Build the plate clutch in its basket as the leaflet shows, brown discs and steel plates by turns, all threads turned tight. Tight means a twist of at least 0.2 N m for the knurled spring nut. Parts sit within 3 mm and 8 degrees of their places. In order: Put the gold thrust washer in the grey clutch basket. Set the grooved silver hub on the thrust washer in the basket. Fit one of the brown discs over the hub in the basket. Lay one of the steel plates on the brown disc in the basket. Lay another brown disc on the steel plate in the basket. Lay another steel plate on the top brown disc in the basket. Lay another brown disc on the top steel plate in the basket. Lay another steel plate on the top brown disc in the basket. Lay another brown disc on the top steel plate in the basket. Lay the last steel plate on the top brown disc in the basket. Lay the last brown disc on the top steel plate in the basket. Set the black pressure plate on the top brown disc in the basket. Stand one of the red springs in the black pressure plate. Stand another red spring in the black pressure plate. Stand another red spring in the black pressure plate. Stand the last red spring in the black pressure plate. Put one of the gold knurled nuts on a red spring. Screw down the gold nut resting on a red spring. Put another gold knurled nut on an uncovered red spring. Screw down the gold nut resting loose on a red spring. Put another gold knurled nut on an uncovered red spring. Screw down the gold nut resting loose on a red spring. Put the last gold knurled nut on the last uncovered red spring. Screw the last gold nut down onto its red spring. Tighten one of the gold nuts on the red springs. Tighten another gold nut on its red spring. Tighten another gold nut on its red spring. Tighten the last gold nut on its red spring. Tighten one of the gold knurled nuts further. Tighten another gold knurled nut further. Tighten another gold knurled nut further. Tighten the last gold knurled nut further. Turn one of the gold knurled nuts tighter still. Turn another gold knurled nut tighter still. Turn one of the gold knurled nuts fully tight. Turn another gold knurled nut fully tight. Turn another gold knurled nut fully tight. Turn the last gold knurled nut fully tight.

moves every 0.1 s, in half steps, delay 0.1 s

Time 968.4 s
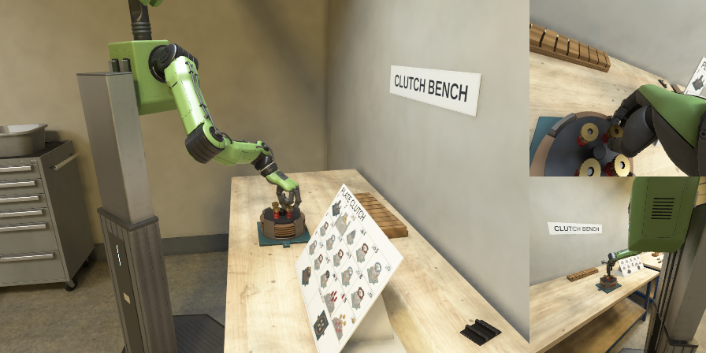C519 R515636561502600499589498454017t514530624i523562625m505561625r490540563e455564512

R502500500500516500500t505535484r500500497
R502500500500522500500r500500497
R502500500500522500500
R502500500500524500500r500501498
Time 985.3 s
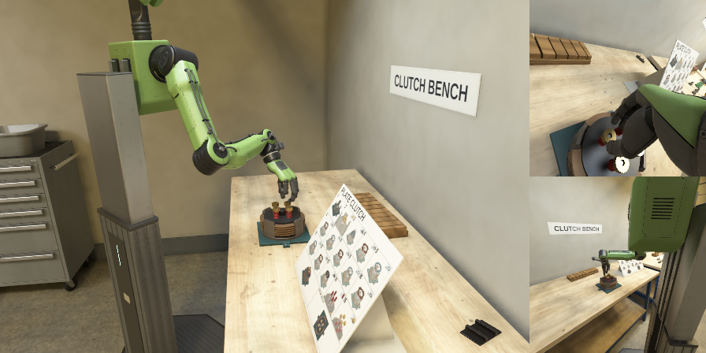C519 R514631572498600502565503424027t514525625i523567626m506568625r490540566e456578529

R500500502500470498500
R500500500500466498500
R499500502500466498500
R499500502500468498500
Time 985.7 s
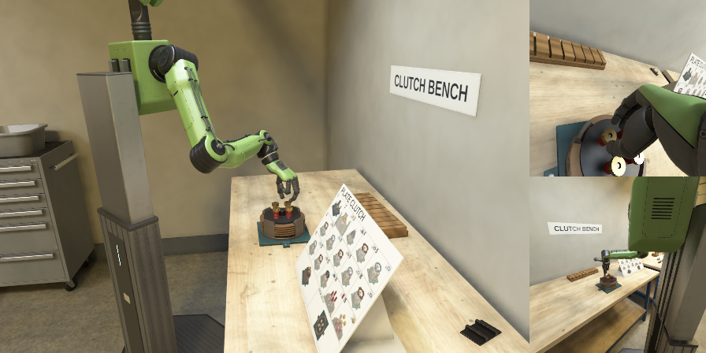C519 R514631572498600501580502440027t514525625i523567626m506568625r490540566e455575524

R501500504500470498500
R501500504500476498500
R500500502500484498500
hold
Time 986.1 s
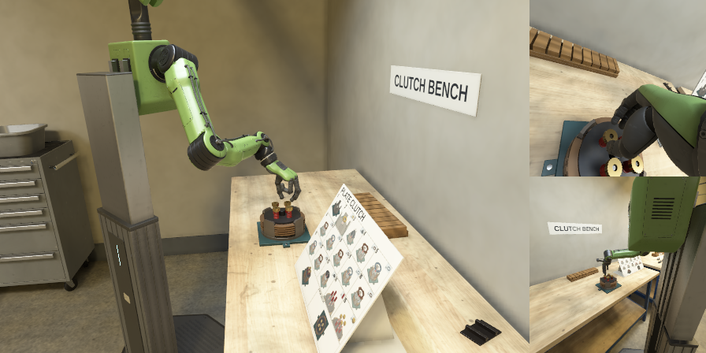C519 R514631573500600501590501457027t514525625i523567626m506568625r490540566e455571519

R498500500500498500500
hold
hold
R500512498500500502500
R499522496
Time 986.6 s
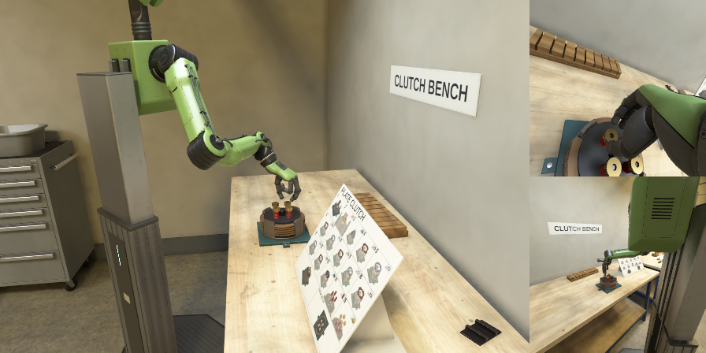C519 R514631573500600501591501459027t514525625i523567626m506568625r490540566e455570518

R500526498501500504500
R500522500
R500514500502500501500
R500504500
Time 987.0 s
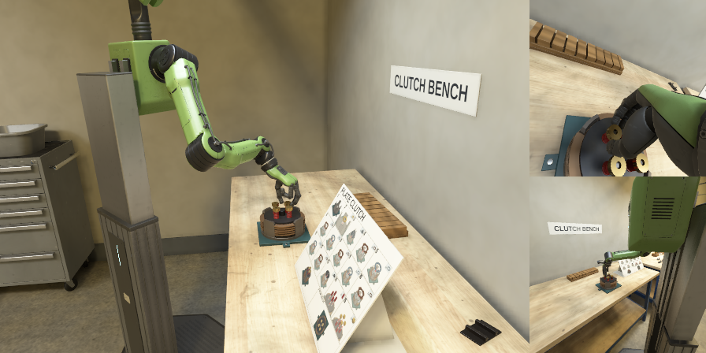C519 R514635572497600501591503459027t514525625i523567626m506568625r490540566e453572520

hold
Rt501505500i500495500m500496500
Rt501506500i500494500m500495500
Rt500506500i500494500m500495500
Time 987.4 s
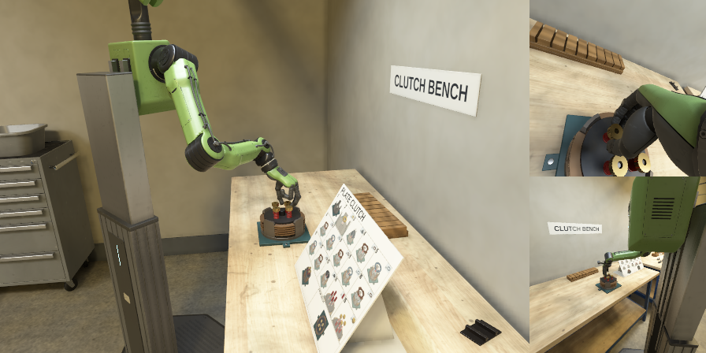C519 R514636572497600502591503459023t515528625i523565626m506566625r490540566e453572519

Rt500500499i500500499
Rt501514495i499491497m500494497r500500499
Rt503527490i498485495m500488494r500500497
R500500500500502500500t505537484i497480493m499483492
R500500500500508500500m499484493r500500497
R500498500500516502500r500500497
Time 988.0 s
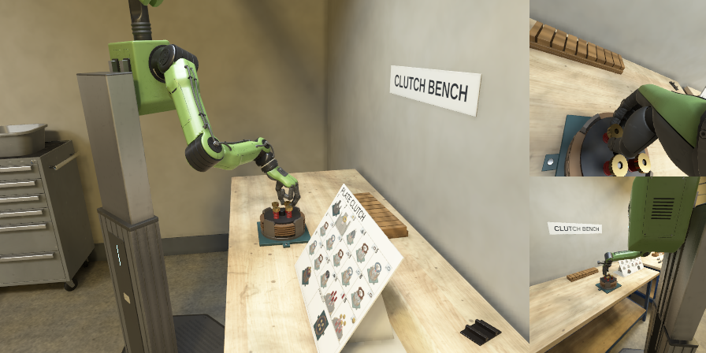C519 R514636572497600502591503459017t514530624i524563625m506562625r490540563e453572519

R500500502500520502500t505532486i497482493m500488494
R500500502500522502500t505525490i498486495m501492496r500500497
R500500502500524502500
R500500502500524502500t507528488i497484494m500490495r500501497
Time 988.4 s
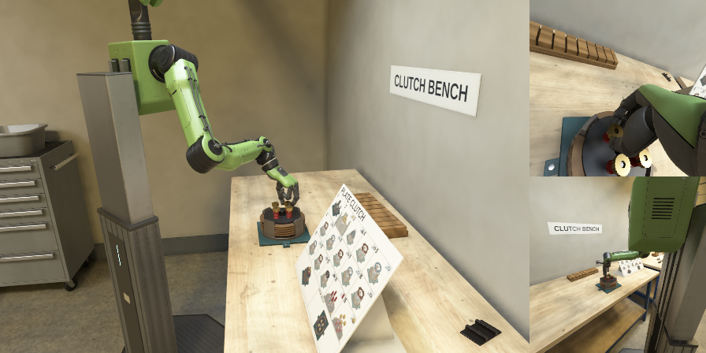C519 R514636572497600503585504447016t513531624i525563625m505561624r490540560e453575523

R500500502500524502500t508532486i496483493m499487494
R502500500500524500500t509535484i496481492m499485493r500501498
R500500500500524500500t511535484i496481493r500501499
R500500500500524500500i496482493r500501499
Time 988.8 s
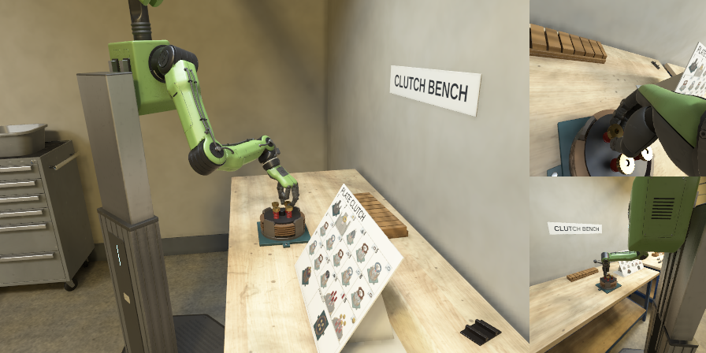C519 R514636572496600504574505433016t510531624i525562625m506562624r490541557e453578527

R500500500500522502500t513535484r500502499
R500500500500516500500
R500500500500510500500
hold
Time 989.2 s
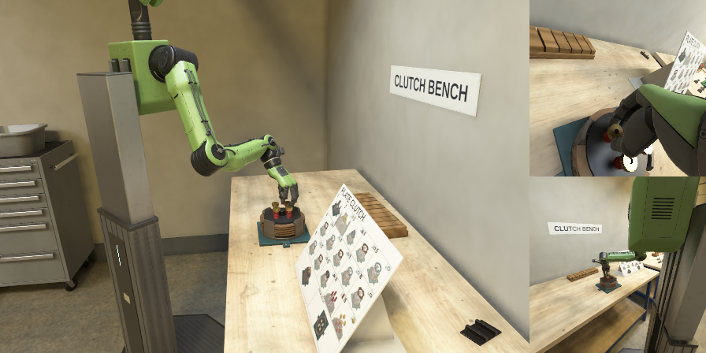C519 R514636572497600504564505424016t510531624i525561625m506562624r490543556e454579530

Rt515536483
hold
Rt509528489i497487495m499489495
Rt501510498i499495499m500496499
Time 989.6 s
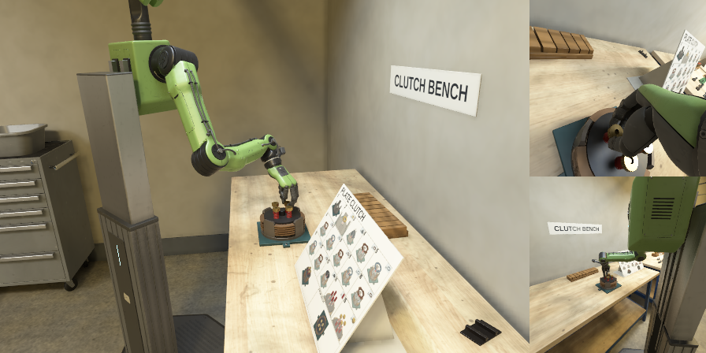C519 R514636572497600504563505423017t514530624i525561625m506562624r490543556e454580531

Rt498499500i500501500m500501500
Rt498498500i500502500m500502500
R498500500t499498500i500504500m500503500
Rt499497499i500504500m500505500
Rt501497500i499504500m500506501r500498504
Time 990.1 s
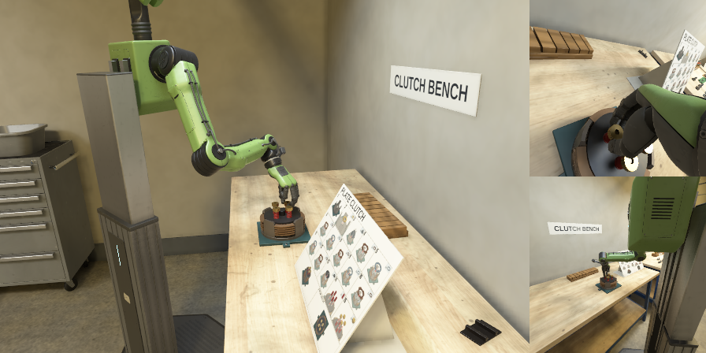C519 R514636572497600504563505422022t512527625i525565625m507564624r490543556e454580531

Rt502498500i499502500m500507501r500497506
Rt503500500m500508501r500498507
R500500498500492500500m499507501r500499506
R500500498500482500500
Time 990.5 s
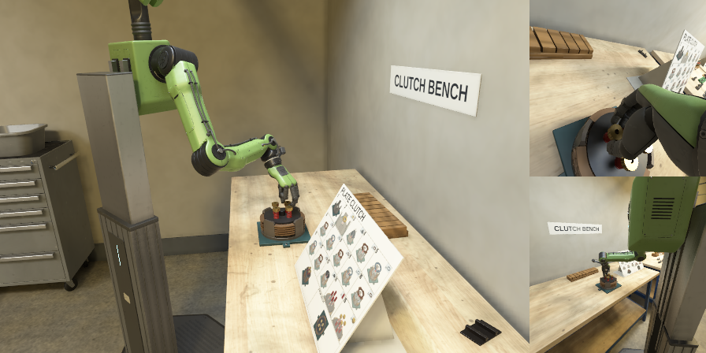C519 R514636572497600504563505422029t514525624i524567625m507571625r490541562e454580531

R498500499500474500500r500500502
R498500500500470498500r500500501
R498498500500468498500m500496500r500500501
R499500502500466498500m501495500
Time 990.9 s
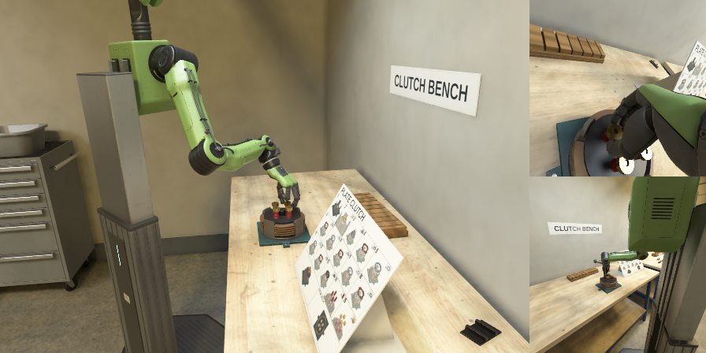C519 R514636572497600504577505436030t515526624i524567625m506573625r490540565e453577527

R500500502500468498500
R500500500500472498500m500498500
R498500500500478498500
R499500502500484498500m500499500
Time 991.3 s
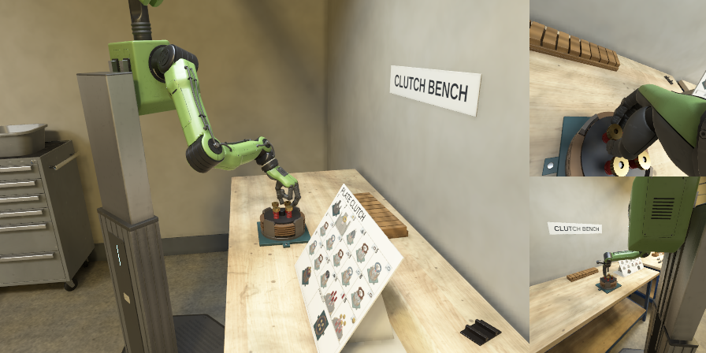C519 R514636572497600502589503454027t515526624i524567625m506568625r490540566e453573521

hold
R500500500500498500500
hold
Rt500507500i500495500m500495500
Rt500510500
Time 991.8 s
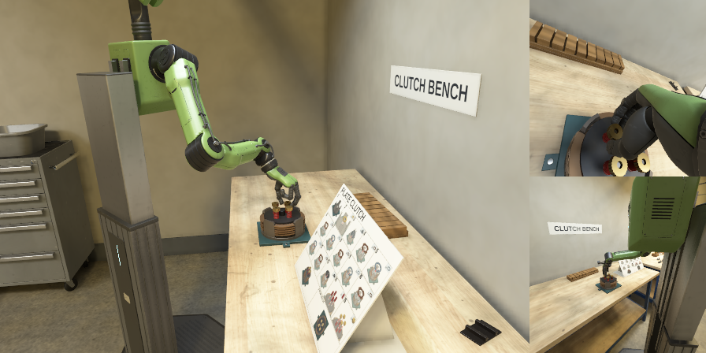C519 R514636572497600502591503459027t515526624i524567625m506567625r490540566e453572519

Rt500504500i499495500m500494500
Rt501505499i499496499m500497499
Rt502518494i498490497m499491496r500500498
Rt504531487i497484494m499485492r500500497
R498500500500504500500t504535484i497482493m499483492r500500497
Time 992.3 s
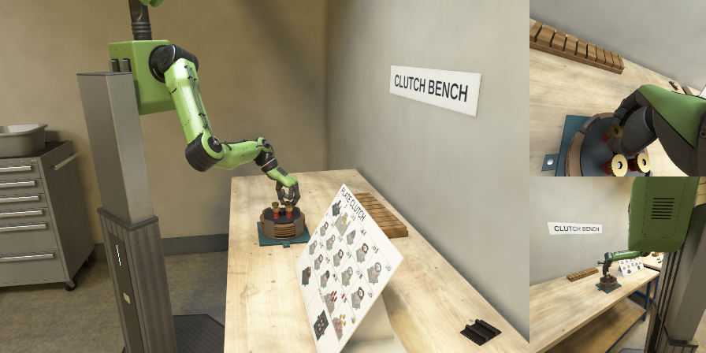C519 R514636572497600502591503459018t515530624i524564625m506563625r490540565e453572519

R500498500500512500500t505535484i497481493m499483492r500500497
R500498500500518502500r500500497
R500500500500522502500r500500497
R500500500500524502500r500500497
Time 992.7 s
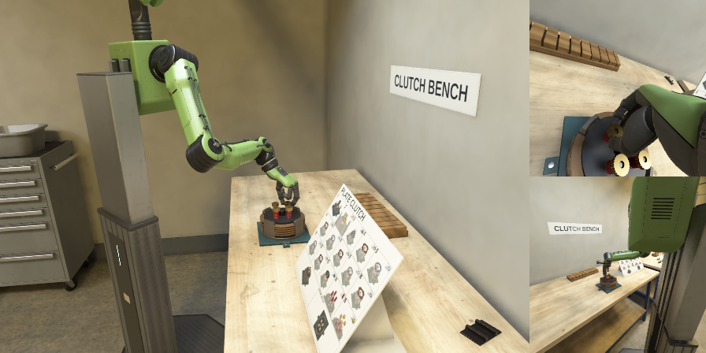C519 R514636572497600502587504451016t513532624i524563625m505562625r490540561e453573521

R500498500500524502500
R500500500500524502500r500501497
R500500500500524502500
R500500500500524500500
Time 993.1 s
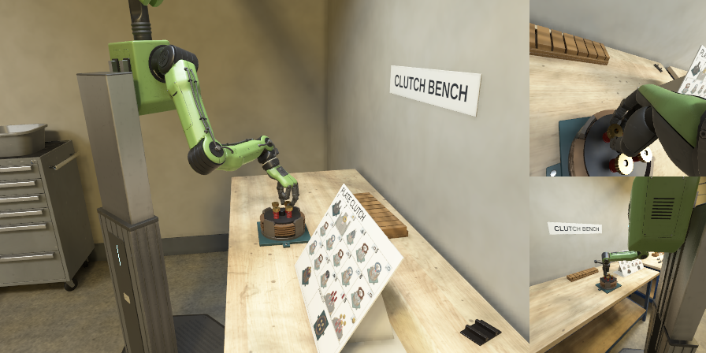C519 R514636572496600503577505437015t511532624i525563625m505561624r490541557e453577525

R500500500500524500500t510534484i496481493r500501499
R500500500500522500500
R500500500500520502500
R498500500500514500500t514535483m500485493r500501500
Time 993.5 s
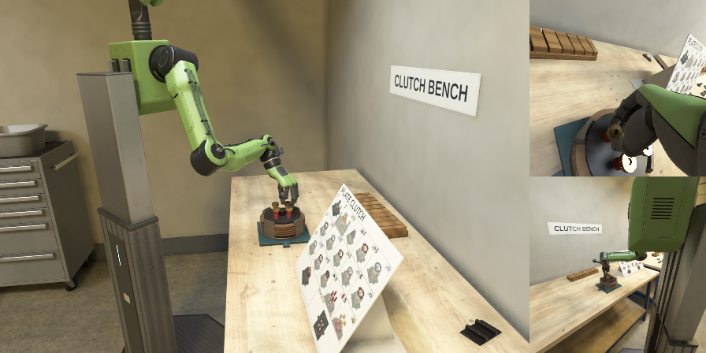C519 R514636572497600504566505425015t508531624i524562625m506561624r490542556e454579529

R498500500500508500500
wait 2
Rt512528489i498487495m499489495
Rt504510498i499495499m499496499
Rt500499500i500501500m500501500
Rt500498500i499502500m500502500
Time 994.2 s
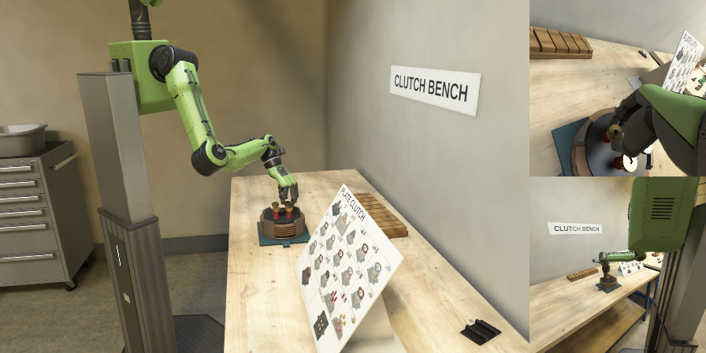C519 R514636572497600504563505422016t508530624i524562625m507561625r490543556e454580530

Rt501498500i499503500m500503500
Rt501497500i500504500m500505500
Rt504496500i500505500m500507500r500498504
Rt505497500i500503500m499507500r500497506
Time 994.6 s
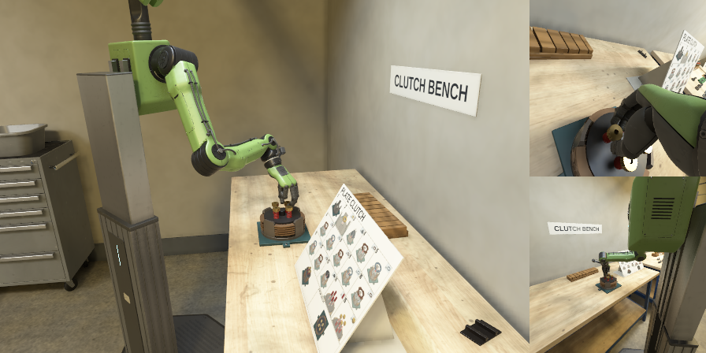C519 R514636572497600504563505422023t509527624i524566625m507563624r490543556e454580531

Rt505499500i500501500m499507501r500498507
Rt503501500i500499500m499506501r500499505
R498498499m499505501r500500504
R498488499498500500500
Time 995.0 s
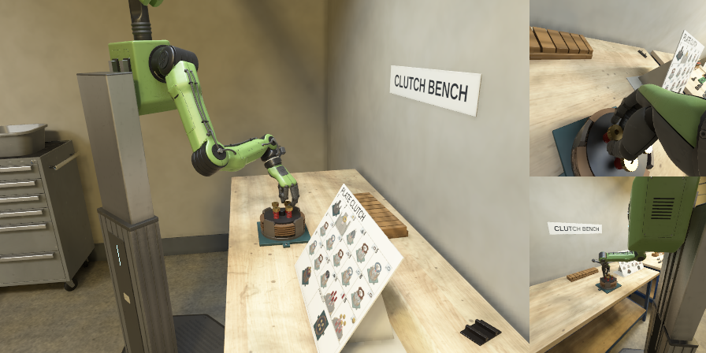C519 R514636572497600504563505422028t514525624i524568625m506569624r490540564e454580531

R498478499498500499500m499503502
R498474500498500499500
R498476500498500499500m500497500
R500486502m501496499
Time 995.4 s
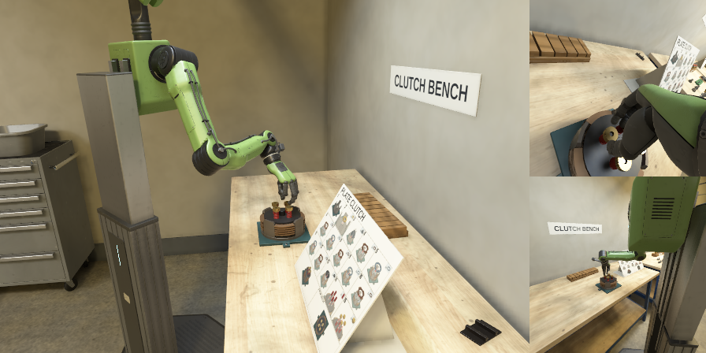C519 R514631572498600503563503422029t514526624i524567625m505572626r490540566e455579530

Rm501496499
hold
hold
R487498491500492498500
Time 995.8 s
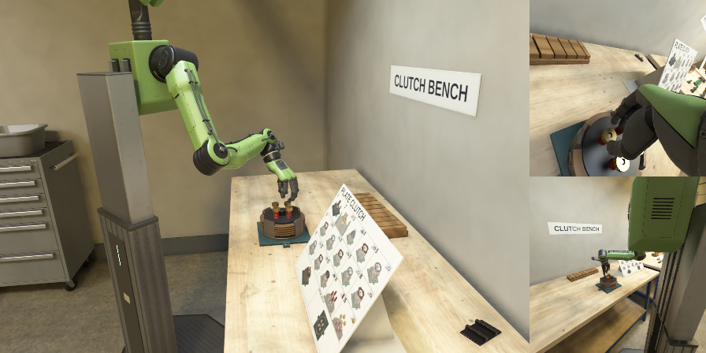C519 R514630572498600502563503422027t514526624i524567625m506568625r490540566e456579530

R476498479500484498500
R468498469497474497500
R467498465497468497500
R468502465500468498500
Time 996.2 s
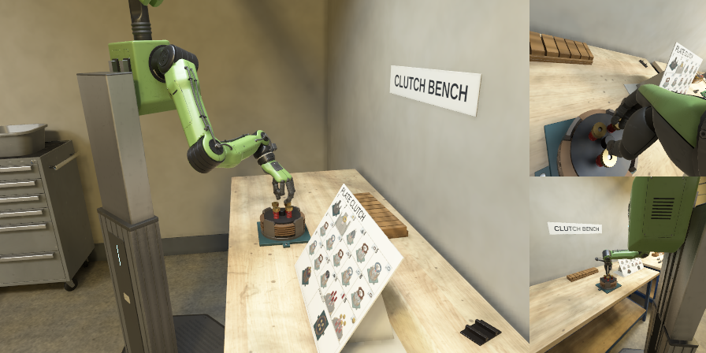C519 R509630567500600501573501431027t514526624i524567625m506568625r490540566e453574522

R474504469500470500500
R480504476500476500500
R485504483500482500500
R492502492500490500500
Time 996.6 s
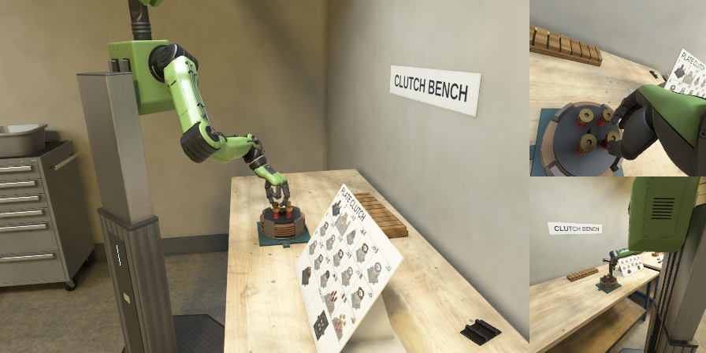C519 R504630561500600501585500447027t514526624i524567625m506568625r490540566e453562510

hold
R500500502
hold
hold
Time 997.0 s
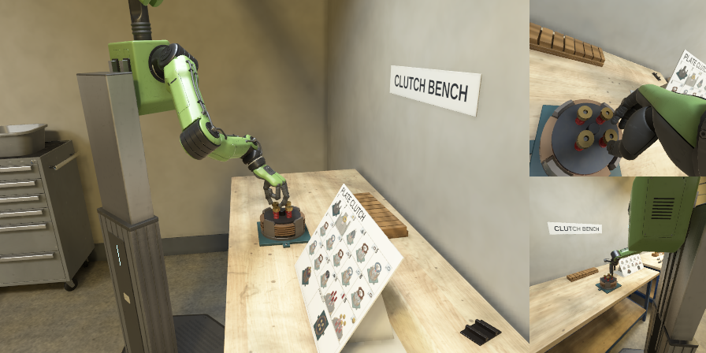C519 R504631561500600501586500450027t514526624i524567625m506568625r490540566e453560508

hold
R498512499500500502500
R497522497501500504500
R497526497501500504500
R500522498
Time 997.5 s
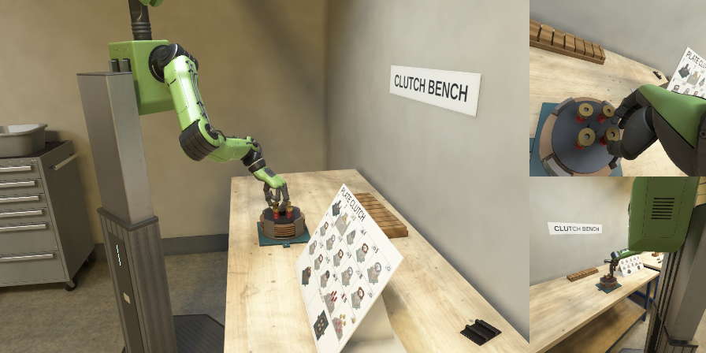C519 R503633560499600501586502450027t514526624i524567625m506568625r490540566e452561508

R500512500500500502500
R500504500
hold
Rt501503501i500496500m500496500
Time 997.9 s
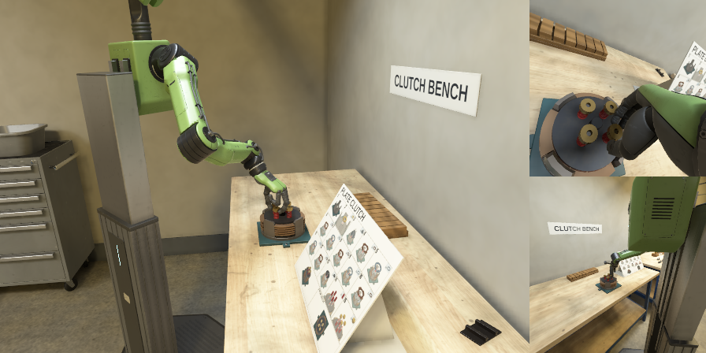C519 R503636560497600501586503450027t514526624i524567625m506568625r490540566e450563509

Rt501510501i500495500m500495500
Ri500495500m500495500
Rt500500499i500499500m500495500
Rt501509497i499495499m500496499
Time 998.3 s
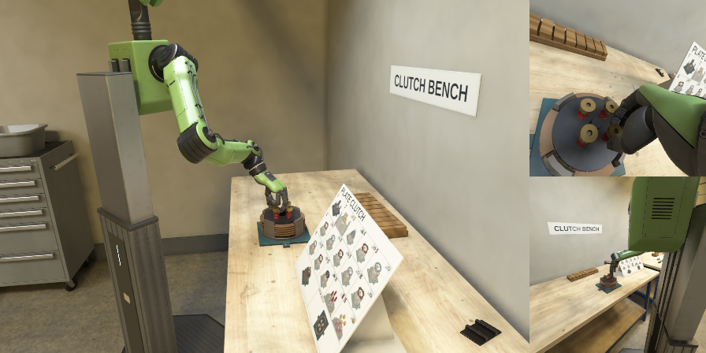C519 R503636560497600501586503450020t515530626i524565626m506564626r490540566e450563509

Rt502523492i498488496m499490495r500500498
Rt504536485i497482493m499485492r500500497
Rt505539482i497482493m499484492r500500497
R500500500500502500500r500500497
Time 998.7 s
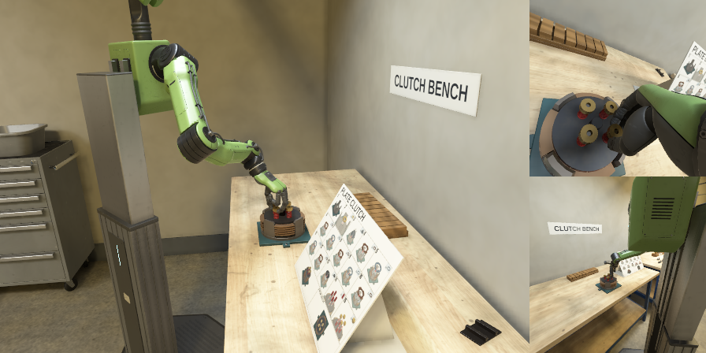C519 R503636560497600501586503450017t514531625i524563625m506562625r490540563e450563509

R500500500500508500500i497482493r500500497
R500500500500516500500r500500497
R500500500500520500500r500500497
R500500500500522498500
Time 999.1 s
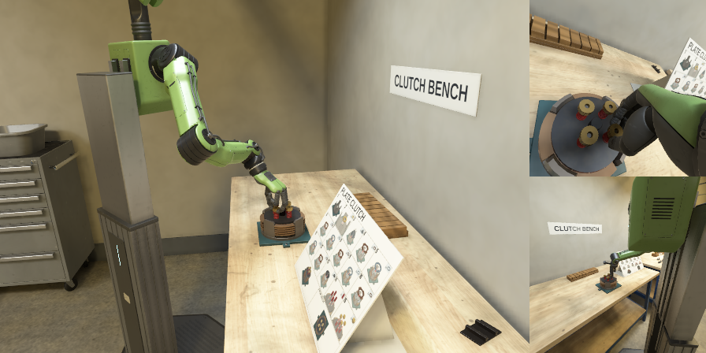C519 R503636560497600501582503443016t513531624i525563625m506562625r490540560e450564511

R500500498500524498500r500501498
R500500498500524498500
R500500498498524500500
R502500500498524500500t510537483r500501499
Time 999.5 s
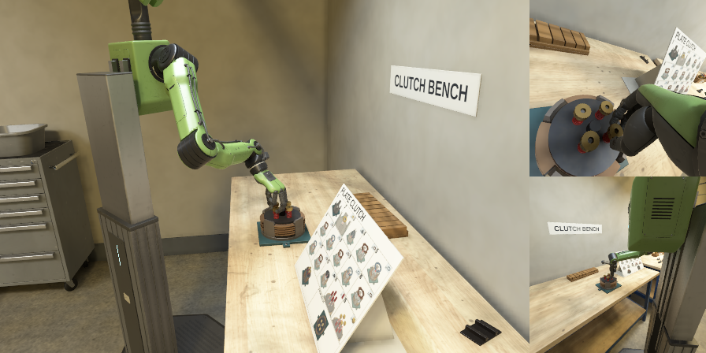C519 R503636560499600502572502430015t511532624i525563625m506561625r490541557e449568514

R502500500498524499500
R500500500500524498500
R502500500500522498500t512536483i496482493r500501499
R502500500500516498500
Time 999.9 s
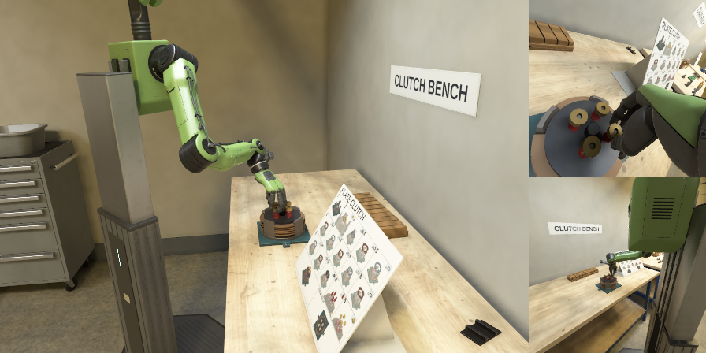C519 R503636560500600501559501419014t510532624i525562625m506561624r490542557e449573518

R502500500500510500500
Rt514535483m500486493
hold
R502500500500500500500t515535484
hold
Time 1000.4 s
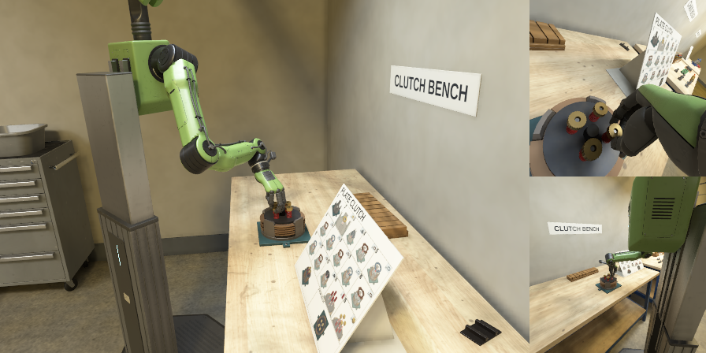C519 R503636560500600500554500416014t510532624i525562625m507561624r490543556e449574520

hold
Rt515536483i496481492
hold
Rt513531487i496484494m498489495
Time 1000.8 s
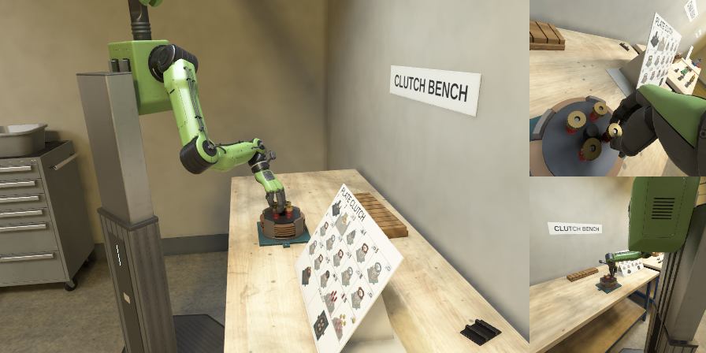C519 R503636560500600500554500416015t511532624i525562625m507560624r490543556e449574520

R502500501t506514496i498493498m499495498
Rt499500500i500501500m501500500
Rt500498500i500502500m501502500
Rt500497500i500503500m501503500
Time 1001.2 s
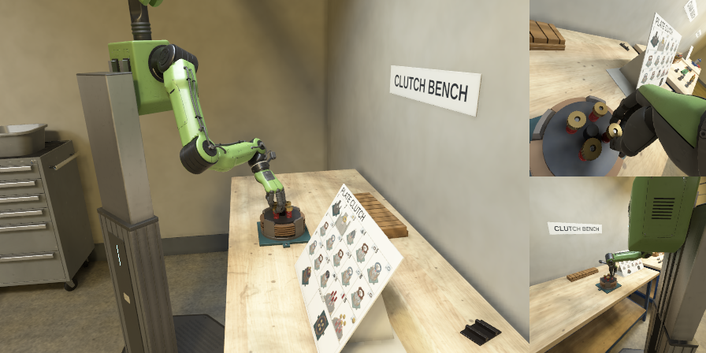C519 R503636560500600500554500416017t511531624i525563625m507561625r490543556e449574520

Rt501497500i500504500m500504500
Rt503495500i499504500m500506500r500499504
Rt504497500i499501500m499504500r500498506
Rt503499500m499501501r500497507
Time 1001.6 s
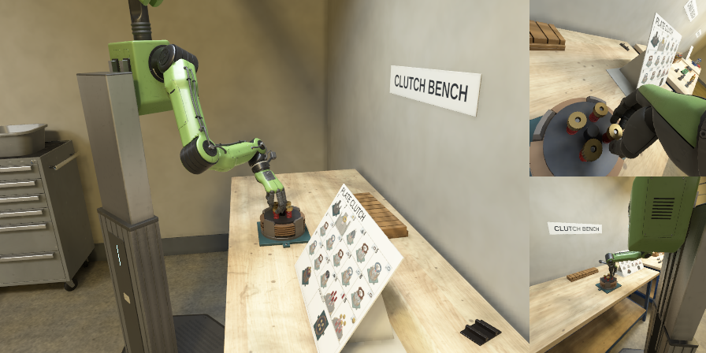C519 R503636560500600501554500416026t511526624i525568625m507566625r490543557e449574520

R500500500500494500500t502501500r500499505
R502500501500486500500r500500504
R504500501500478502500
R502500501500470502500i499500500
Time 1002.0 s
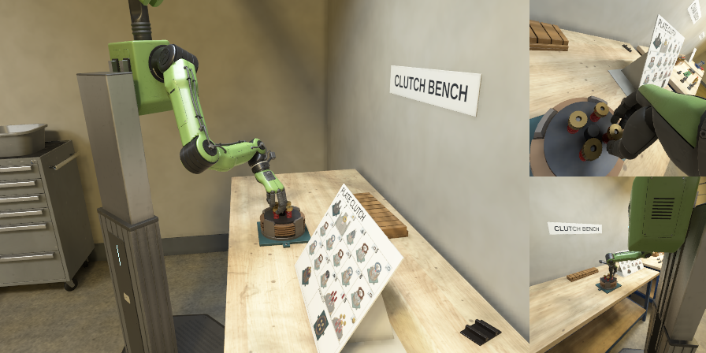C519 R503636560500600501558501418027t514526624i524567625m506567626r490540564e449573519

R500498500502466501500
R500498500502466501500
R500500500500468502500
R500500500500470502500
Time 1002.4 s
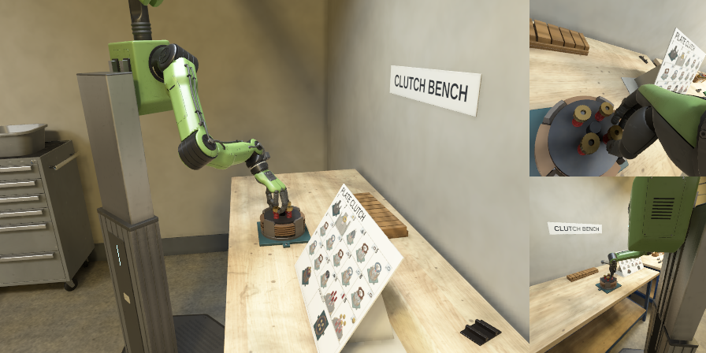C519 R504636560498600501575502434027t515526624i523568625m506567626r490541566e449568514

R500500500502476500500
R499500502502482500500
R498500500500490500500
R500500500500496500500
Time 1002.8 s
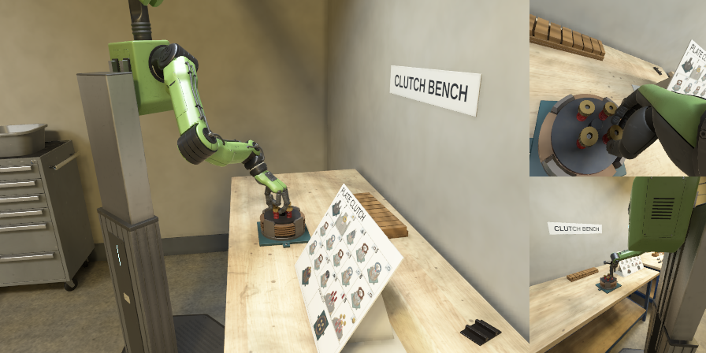C519 R504636560497600501585503448027t515526624i523567625m506567626r490541566e450563510

R500500502
Rt500503500i501498500m500497500
Rt500505500i501495500m500494500
Rt500505500
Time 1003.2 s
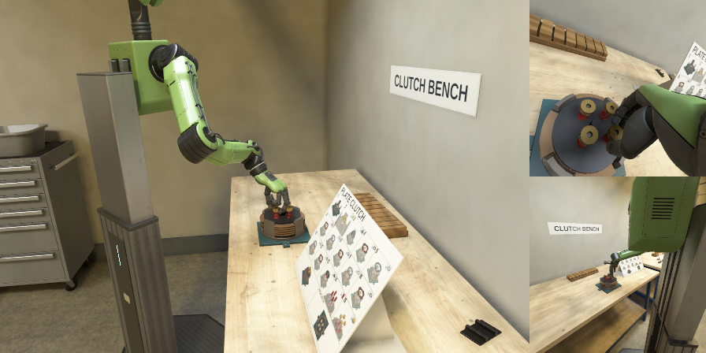C519 R504636560497600501586503450026t515526624i523567625m506567626r490541566e451563509

R500500500t501500500i500495500m500494500
Rt501504499i499498500m500497499
Rt502519494i498492497m499491495r500500499
Rt503532488i498487495m499486493r500500497
Rt504538483i498484493m499483491
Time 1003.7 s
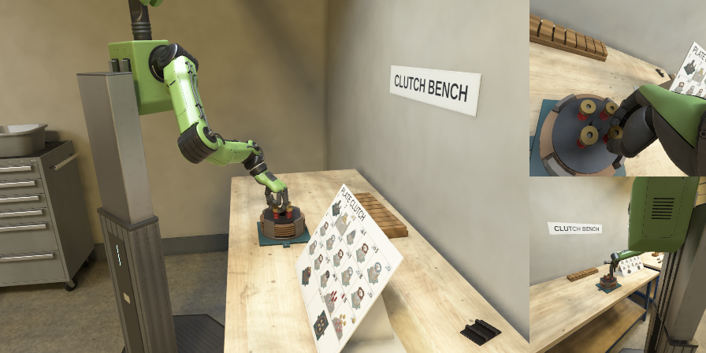C519 R504636560497600502586503450019t515528624i524562625m506562626r490541565e451563509

Rt504531487i498487495m500486493r500500497
R500500500500506500500t503529489i497488496m500486494r500500497
R500500500500514500500t504532487i497486495m499485493
R500500500500520500500r500500497
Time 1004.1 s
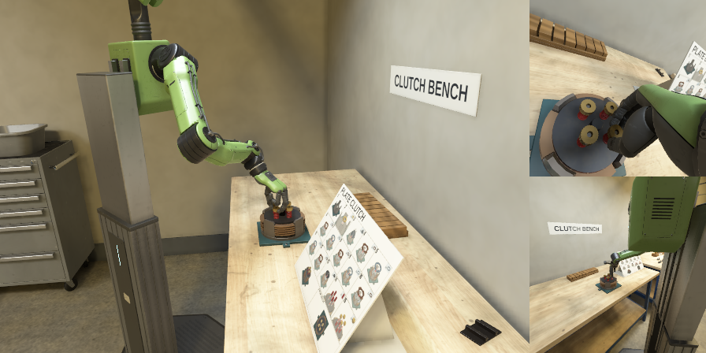C519 R504636560497600502586503448017t515529624i524561625m507562625r490541561e450563510

R500500500500522500500t503526490i498489496m499488494
R500500500500524500500t505529488i497488495m499486493r500501497
R500500500498524500500t506532486i497487494m499484492
R500500498498524500500t508535484i497485494m499482491
